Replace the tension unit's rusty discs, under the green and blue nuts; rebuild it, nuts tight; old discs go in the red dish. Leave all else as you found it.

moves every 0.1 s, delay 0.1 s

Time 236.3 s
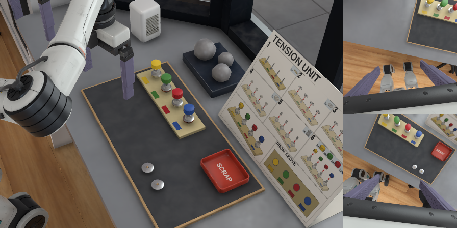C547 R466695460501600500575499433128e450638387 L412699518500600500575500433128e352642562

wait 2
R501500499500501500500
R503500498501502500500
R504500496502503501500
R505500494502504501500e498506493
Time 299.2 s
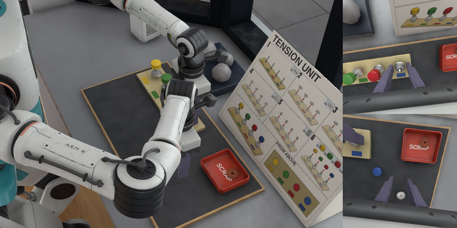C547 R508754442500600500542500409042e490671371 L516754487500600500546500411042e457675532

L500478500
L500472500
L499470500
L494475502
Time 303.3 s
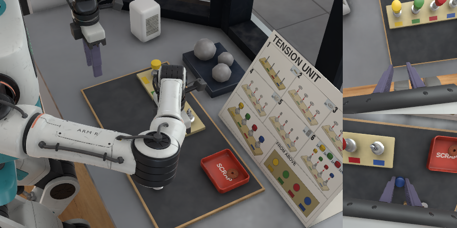C547 R504758461500600500542500409029e495673389 L448734517500600500546500411042e418659586

R506479512500486500500 L497509510
R509475519500483500500 L498508506
R512470524500483500500 L500503502
R514472529500483500500
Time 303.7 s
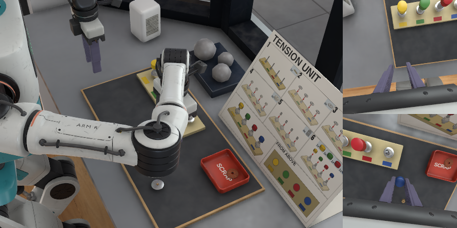C547 R507747468500600500560500420029e497668396 L447735520500600500546500411042e415661588

R516478532500483500500 L500500500
R517488533500483499500
R515497530501483499500
R511505521501483499500
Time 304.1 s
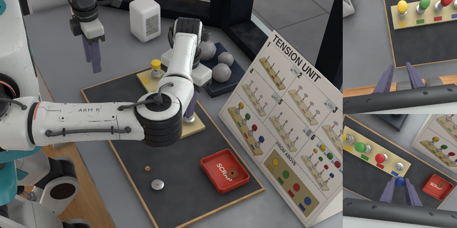C547 R514739482500600499579500439029e497667411 L447736520500600500546500411042e415661588

R506510511501485499500
R503510504500491499500
R501509501
R500509500
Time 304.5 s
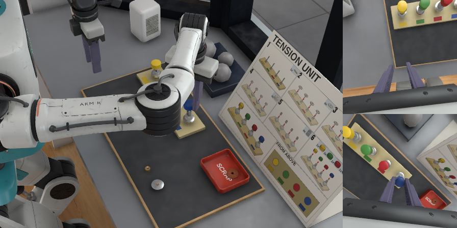C547 R516742486501600500589499454029e497669415 L447736520500600500546500411042e415661588

R500510500
R500506500
hold
hold
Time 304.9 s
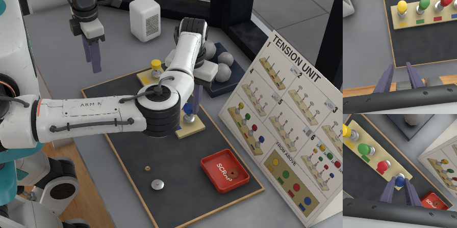C547 R516745486500600500589499454029e497670415 L447735520500600500546500411042e415661588

R500502500500524500500
R500502500500549500500
R500502500500557500500e500497499
R500502500500558500500
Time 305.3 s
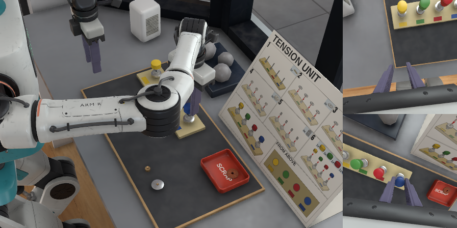C547 R516745486501600500549500413029e497669415 L447735520500600500546500411042e415661588

R500502500500558501500
R500502500500558501500
R500502500500558500500
R500502501500558500500
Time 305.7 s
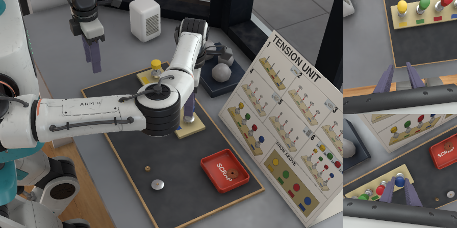C547 R516745486500600500464500407029e497669414 L447736520500600500546500411042e415661588

R500502501500558500500
R500502501500559500500
R500502501500559501500
R500502501500558501500e500497500
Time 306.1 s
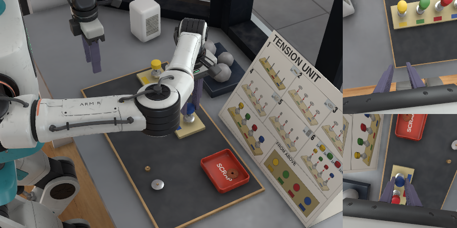C547 R516745486500600500405500470029e497669414 L447735520500600500546500411042e415661588

R500502501500558500500
R500502501500558500500
R500502501500558500500
R501502501500558500500
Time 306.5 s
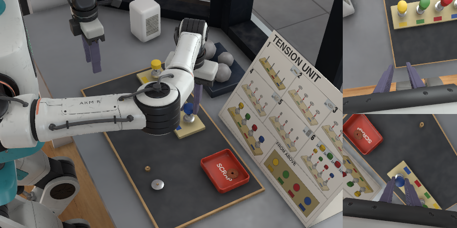C547 R516745486500600500416500554029e497668415 L447735520500600500546500411042e415661588

R501502501500558500500
R501501501500559500500
R501501501500559500500
R501502501500558500500
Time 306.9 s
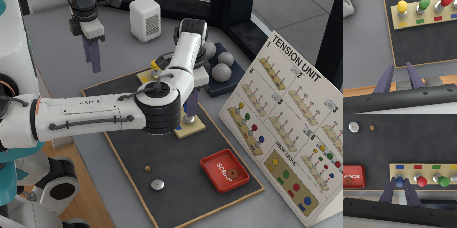C547 R516745486500600500489500599029e497668415 L447736520500600500546500411042e415661588

R501502501500558500500
R501502500500558500500e500496502
R501501500500558500500
R501501500500558500500
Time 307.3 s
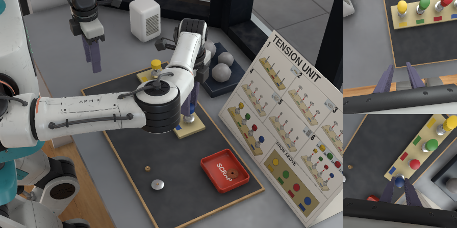C547 R516746486501600500570499572029e497667415 L447735520500600500546500411042e415661588

R501501500500558501500
R501502500500554501533
R501501500499535501500
R500501500499510500500
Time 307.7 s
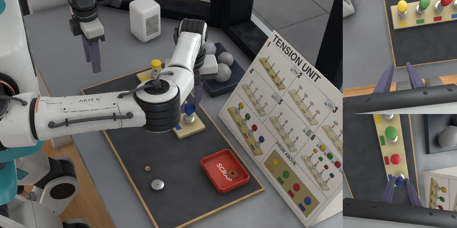C547 R516746486500600500600500507029e497666415 L447735520500600500546500411042e415661588

R500501500500479500500
R500501500500454500500
R500501500500444500500
R500500500501443500500
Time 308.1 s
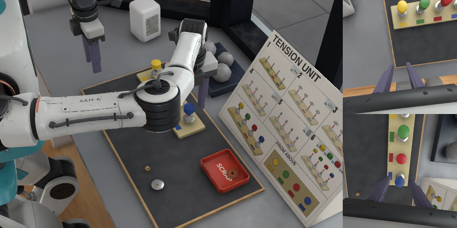C547 R516746486500600500581500559062e497667415 L447736520500600500546500411042e415661588

R500500500501443500500
R500500500500442500500
R500500500500442500500
R500500500501443500500
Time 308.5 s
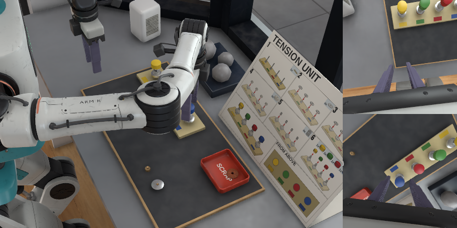C547 R516746486500600500505500600062e497668415 L447736520500600500546500411042e415661588

R501500500501443499500
R500500500500443499500
R500500500500443500500
R500500500500443500500
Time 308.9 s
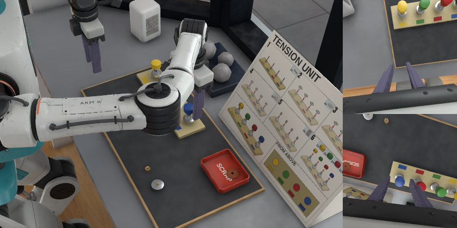C547 R516746486500600500426500568062e497669415 L447736520500600500546500411042e415661588

R500500500501443500500
R500500500501443500500
R500500500500443500500
R500500500500443500464
